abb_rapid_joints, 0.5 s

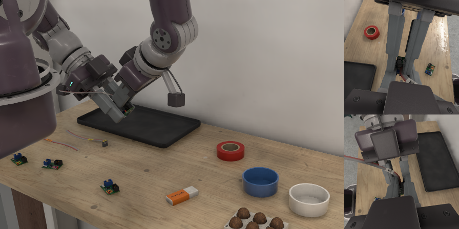R joints 0 37 34 99 -89 -45 0, 425 -29 162, 12 71 -70, 99 -1 16, 14. L joints -9 16 89 48 81 43 -155, 424 -24 128, 12 -71 -70, -99 0 -17, 24. Torso joints 861. Camera -226 -653 493, 73 56 -39, 59 -80 -5
T_ROB_R: MoveAbsJ [-0.4,37.0,34.0,99.5,-89.2,-44.9,0.4], vmax, fine, tool0;
T_ROB_R: g_MoveTo 13.9;
T_ROB_L: MoveAbsJ [-9.3,16.0,89.5,47.8,81.0,43.4,-155.2], vmax, fine, tool0;
T_ROB_L: g_MoveTo 23.9;
Set_torso [860.8];

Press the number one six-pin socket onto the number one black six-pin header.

T_ROB_R: MoveAbsJ [2.5,38.1,31.2,101.3,-91.9,-46.4,12.1], vmax, fine, tool0;
T_ROB_R: g_MoveTo 38.4;
T_ROB_L: MoveAbsJ [-9.3,16.1,89.4,47.8,81.0,43.4,-155.2], vmax, fine, tool0;
T_ROB_L: g_MoveTo 14.3;
